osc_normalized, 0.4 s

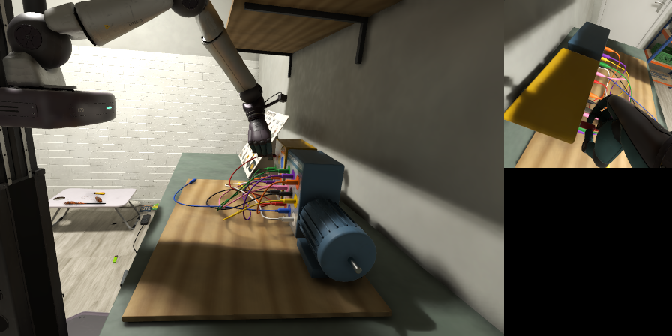R 623 234 952, 31 24 -92, 2 -97 -24, 2, tips 14 35 106, 18 59 109, 7 45 63, -10 44 56, -22 42 50. Base. Camera 557 -652 1154, 0 97 -26, 100 1 6

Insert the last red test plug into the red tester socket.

[-0.105, -0.013, -0.010, 0.000, 0.000, 0.000, 0.82, 0.020, -0.013, 0.007, -0.003, 0.017, -0.003, -0.003, -0.004, 0.052, 0.001, -0.016, 0.042, 0.008, -0.015, 0.042, 0.000, 0.000, 0.000]
